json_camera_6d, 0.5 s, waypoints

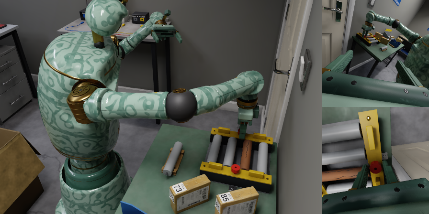R 302 92 1073, 4 83 56, 23 -55 80, 37. L 39 -326 1409, 28 66 -70, -94 6 -32, 110. Base. Camera 760, -4 -83 -56
{"right": {"position": [0.302, 0.092, 1.073], "rotation": [-0.972, -0.093, 0.214, 0.229, -0.555, 0.800], "gripper": 0.037}, "left": {"position": [0.039, -0.326, 1.409], "rotation": [0.171, -0.748, -0.641, -0.945, 0.060, -0.322], "gripper": 0.110}, "base": [0.000, 0.000, 0.000]}

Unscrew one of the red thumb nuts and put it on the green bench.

{"right": {"position": [0.301, 0.092, 1.074], "rotation": [-0.313, -0.522, 0.793, 0.949, -0.208, 0.237], "gripper": 0.037}, "left": {"position": [0.039, -0.326, 1.409], "rotation": [0.172, -0.748, -0.641, -0.944, 0.061, -0.323], "gripper": 0.110}, "base": [0.000, 0.000, 0.000]}
